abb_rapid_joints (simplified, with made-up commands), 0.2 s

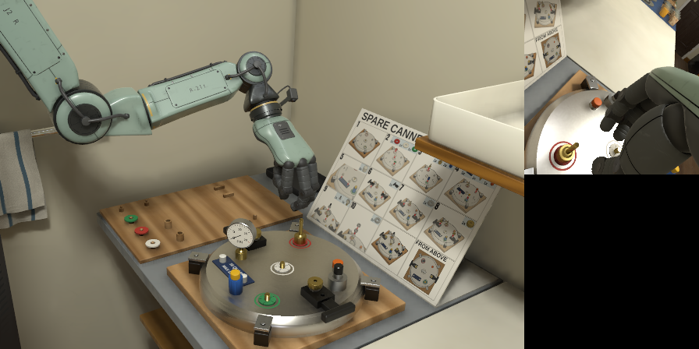R joints 55 19 84 -37 -95 76, 297 -520 170, 0 0 -100, -73 -69 0, 32, tips 20 31 149, 31 82 150, 8 82 150, -13 49 79. Torso joints 816. Base. Camera -764 -607 696, 90 13 -41, 15 -99 3
MoveAbsJ [55.1,19.5,83.6,-36.7,-95.2,75.6], v10, fine, tool0;
g_MoveTo 31.9;
Set_thumb [19.7,30.6,148.7];
Set_index [31.0,81.8,149.6];
Set_middle [7.9,81.6,149.7];
Set_ring [-13.2,48.7,79.5];
Set_torso [815.8];
Set_base [0.0,0.0,0.0];

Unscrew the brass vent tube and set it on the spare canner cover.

MoveAbsJ [54.4,25.9,70.6,-37.3,-98.8,90.5], v300, fine, tool0;
g_MoveTo 32.2;
Set_thumb [19.6,30.8,148.7];
Set_index [31.0,82.7,149.6];
Set_middle [7.9,82.3,149.8];
Set_ring [-13.2,48.7,79.6];
Set_base [0.1,0.0,0.0];
